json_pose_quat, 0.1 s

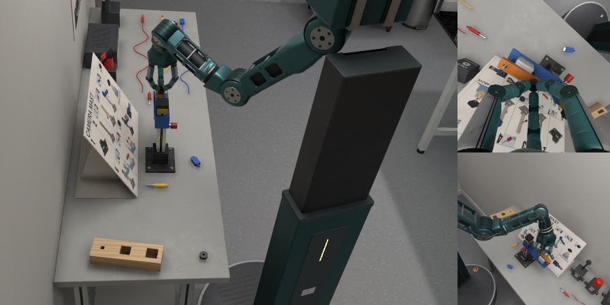R 475 304 245, -3 0 -100, -98 19 3, 13, tips 0 -15 153, 12 7 152, -13 7 152. Base. Camera -961 754 1360, 66 -33 -68, -35 -93 12
{"arm": {"position": [0.475, 0.304, 0.245], "rotation": [0.012, 0.637, -0.771, -0.009], "gripper": 0.013, "thumb": [0.000, -0.015, 0.153], "index": [0.012, 0.007, 0.152], "middle": [-0.013, 0.007, 0.152]}, "base": [0.000, 0.000, 0.000]}

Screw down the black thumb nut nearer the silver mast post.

{"arm": {"position": [0.475, 0.302, 0.241], "rotation": [0.009, 0.807, -0.590, -0.010], "thumb": [0.000, -0.015, 0.152], "index": [0.014, 0.007, 0.152]}}
